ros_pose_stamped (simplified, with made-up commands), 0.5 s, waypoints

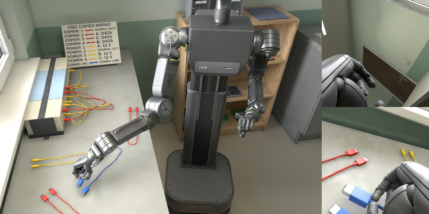R 542 -543 838, 34 -6 -94, -18 -98 0, 0, tips 15 30 91, 16 44 92, 5 38 53, -9 35 47, -18 34 43. L 337 105 932, 82 -27 -50, -37 40 -84, 13, tips 14 -22 91, 14 -57 91, 5 -37 62, -9 -34 56, -18 -33 50. Base. Camera 1250 -181 1783, -79 -5 -62, -7 100 1
right_pose: {position: {x: 0.5419, y: -0.5426, z: 0.8377}, orientation: {x: 0.981, y: -0.087, z: 0.173, w: 0.015}}
right_gripper: {position: 0.0000}
right_thumb: {thumb_x: 0.0145, thumb_y: 0.0303, thumb_z: 0.0908}
right_index: {index_x: 0.0158, index_y: 0.0438, index_z: 0.0921}
right_middle: {middle_x: 0.0054, middle_y: 0.0376, middle_z: 0.0529}
right_ring: {ring_x: -0.0087, ring_y: 0.0349, ring_z: 0.0475}
right_little: {little_x: -0.0179, little_y: 0.0340, little_z: 0.0435}
left_pose: {position: {x: 0.3370, y: 0.1054, z: 0.9322}, orientation: {x: -0.409, y: 0.763, z: -0.363, w: 0.345}}
left_gripper: {position: 0.0126}
left_thumb: {thumb_x: 0.0141, thumb_y: -0.0217, thumb_z: 0.0906}
left_index: {index_x: 0.0142, index_y: -0.0573, index_z: 0.0915}
left_middle: {middle_x: 0.0052, middle_y: -0.0365, middle_z: 0.0622}
left_ring: {ring_x: -0.0086, ring_y: -0.0339, ring_z: 0.0557}
left_little: {little_x: -0.0180, little_y: -0.0329, little_z: 0.0504}
base: {forward: 0.0000, left: 0.0000, turn_left: 0.000}

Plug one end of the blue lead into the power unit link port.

right_pose: {position: {x: 0.3800, y: -0.5650, z: 0.8944}, orientation: {x: 0.961, y: -0.215, z: 0.170, w: 0.039}}
right_thumb: {thumb_x: 0.0167, thumb_y: 0.0480, thumb_z: 0.0793}
right_index: {index_x: 0.0201, index_y: 0.0270, index_z: 0.0789}
right_middle: {middle_x: 0.0054, middle_y: 0.0376, middle_z: 0.0528}
right_ring: {ring_x: -0.0089, ring_y: 0.0351, ring_z: 0.0472}
right_little: {little_x: -0.0176, little_y: 0.0340, little_z: 0.0435}
left_pose: {position: {x: 0.3366, y: 0.1059, z: 0.9323}, orientation: {x: -0.409, y: 0.762, z: -0.364, w: 0.346}}
left_gripper: {position: 0.0132}
left_thumb: {thumb_x: 0.0141, thumb_y: -0.0209, thumb_z: 0.0903}
left_index: {index_x: 0.0137, index_y: -0.0575, index_z: 0.0913}
left_middle: {middle_x: 0.0051, middle_y: -0.0370, middle_z: 0.0616}
left_ring: {ring_x: -0.0086, ring_y: -0.0340, ring_z: 0.0558}
left_little: {little_x: -0.0178, little_y: -0.0329, little_z: 0.0504}
